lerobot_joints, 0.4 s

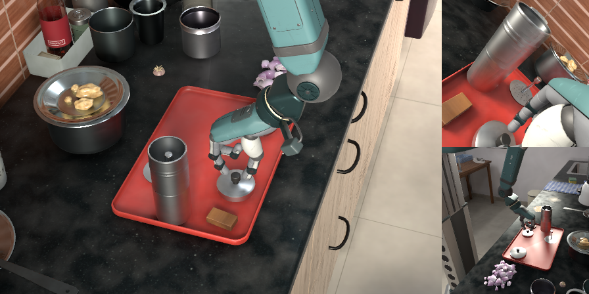R joints 3 88 112 -56 0, 432 -2 45, 0 0 -100, 100 -5 0, 11, tips 15 29 124, 15 65 126, 7 43 74. Torso joints 980. Camera 208 792 894, 21 -69 -69, -96 -27 -3
{"j1.pos": 2.6, "j2.pos": 87.6, "j3.pos": 111.7, "j4.pos": -56.3, "j5.pos": 0.0, "grip.pos": 11, "thumb_x.pos": 15.0, "thumb_y.pos": 28.7, "thumb_z.pos": 124.4, "index_x.pos": 15.4, "index_y.pos": 65.1, "index_z.pos": 125.6, "middle_x.pos": 6.5, "middle_y.pos": 43.4, "middle_z.pos": 74.0, "t1.pos": 980.2}

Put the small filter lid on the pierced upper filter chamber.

{"j1.pos": 2.6, "j2.pos": 89.2, "j3.pos": 110.2, "j4.pos": -56.3, "j5.pos": 0.0, "grip.pos": 0, "thumb_x.pos": 15.1, "thumb_y.pos": 35.2, "thumb_z.pos": 124.4, "index_x.pos": 16.5, "index_y.pos": 56.0, "index_z.pos": 125.6, "middle_x.pos": 6.5, "middle_y.pos": 43.3, "middle_z.pos": 73.7, "t1.pos": 980.2}
